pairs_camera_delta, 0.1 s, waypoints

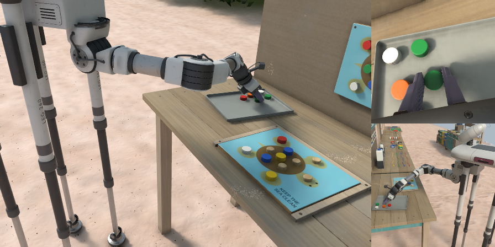R 317 -112 1345, 58 57 59, 36 46 -81, 29. Base. Camera 570, 3 -87 -49

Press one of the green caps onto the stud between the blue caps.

position x=+0 y=+0 z=+0 rotation rx=+0.0 ry=+0.3 rz=-0.1 grip=-29 | base forward=+0 left=+0 turn_left=+0.0
